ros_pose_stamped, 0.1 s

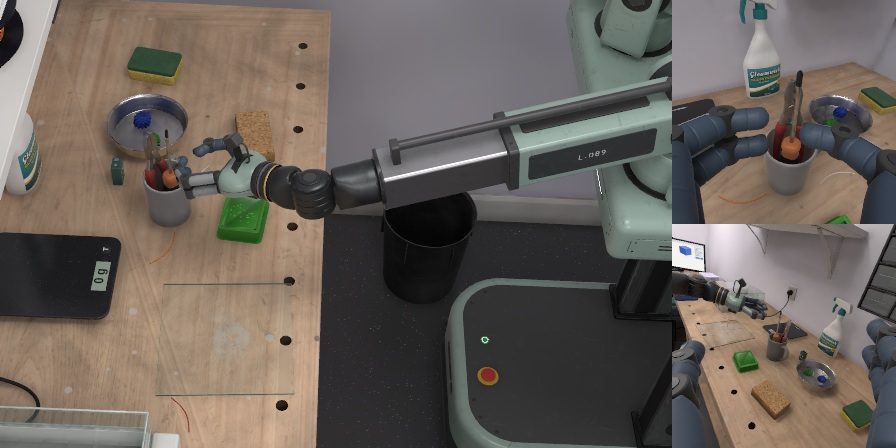R 586 -209 338, 61 79 -7, 78 -58 25, 126, tips 0 -75 146, 12 74 147, -12 74 147. L 824 171 187, 84 -49 -25, -50 -86 0, 22, tips 0 20 130, 12 -19 130, -12 -19 130. Camera 622 1376 1474, -2 -64 -77, -100 -2 5
right_pose: {position: {x: 0.5863, y: -0.2085, z: 0.3384}, orientation: {x: -0.611, y: -0.402, z: -0.645, w: 0.223}}
right_gripper: {position: 0.1261}
right_thumb: {thumb_x: 0.0000, thumb_y: -0.0749, thumb_z: 0.1456}
right_index: {index_x: 0.0115, index_y: 0.0736, index_z: 0.1468}
right_middle: {middle_x: -0.0115, middle_y: 0.0736, middle_z: 0.1467}
left_pose: {position: {x: 0.8238, y: 0.1714, z: 0.1866}, orientation: {x: 0.762, y: -0.206, z: 0.592, w: 0.159}}
left_gripper: {position: 0.0216}
left_thumb: {thumb_x: 0.0000, thumb_y: 0.0201, thumb_z: 0.1298}
left_index: {index_x: 0.0115, index_y: -0.0186, index_z: 0.1304}
left_middle: {middle_x: -0.0115, middle_y: -0.0186, middle_z: 0.1304}

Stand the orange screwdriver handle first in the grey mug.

right_pose: {position: {x: 0.5863, y: -0.2086, z: 0.3384}, orientation: {x: -0.611, y: -0.402, z: -0.644, w: 0.223}}
left_pose: {position: {x: 0.8030, y: 0.2101, z: 0.2138}, orientation: {x: 0.817, y: -0.221, z: 0.514, w: 0.138}}
left_gripper: {position: 0.0213}
left_thumb: {thumb_x: 0.0000, thumb_y: 0.0200, thumb_z: 0.1298}
left_index: {index_x: 0.0115, index_y: -0.0188, index_z: 0.1304}
left_middle: {middle_x: -0.0115, middle_y: -0.0187, middle_z: 0.1303}
